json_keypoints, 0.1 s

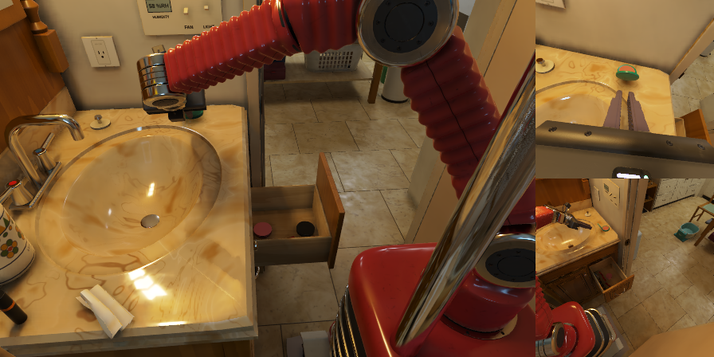R 477 579 1022, 76 5 -64, 7 -100 1, 13. Camera -305 417 1440, 77 -5 -64, -7 -100 -1
{"arm": {"points": [385.7, 573.2, 1099.6, 476.2, 595.3, 1022.1, 478.4, 562.5, 1022.4]}}

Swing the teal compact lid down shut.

{"arm": {"points": [394.8, 572.6, 1097.5, 485.3, 594.7, 1020.0, 487.5, 561.8, 1020.3]}}
